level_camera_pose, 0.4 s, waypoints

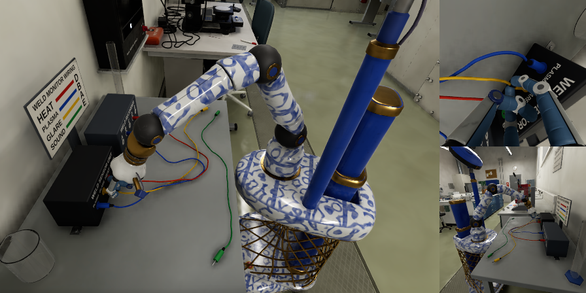R -256 590 471, -47 89 -2, -88 -47 -3, 15, tips 0 28 101, 10 -1 146, -8 -1 145. Base. Camera 650, 5 65 76, 100 -7 0
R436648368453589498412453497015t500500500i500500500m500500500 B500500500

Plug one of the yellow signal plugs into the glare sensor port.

R436648368454589499412454497024t500500499i507504500m493504501
